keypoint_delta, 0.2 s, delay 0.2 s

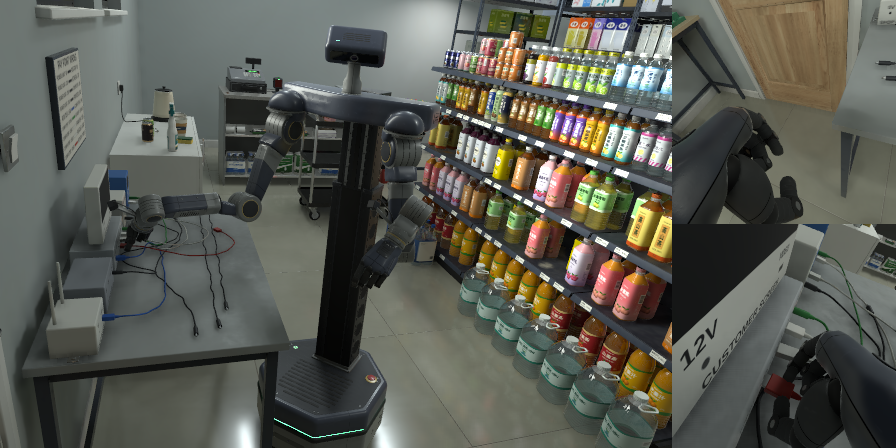R -610 721 1425, -35 93 -6, -29 -5 96, 7, tips 17 32 106, 18 62 108, 7 45 62, -10 44 55, -22 42 51. L 120 597 1098, -31 94 16, 46 0 89, 14, tips 17 -27 107, 17 -68 108, 6 -44 74, -10 -40 66, -22 -39 59. Base. Camera 752, 4 37 93, 99 -10 0

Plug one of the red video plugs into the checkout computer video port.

R490498495498500506502500493t505523485i506476482m500500500r500500500l500500500 L499500500503500503499500495t500501500i500500500m500500501r500500500l500500500 B500500500
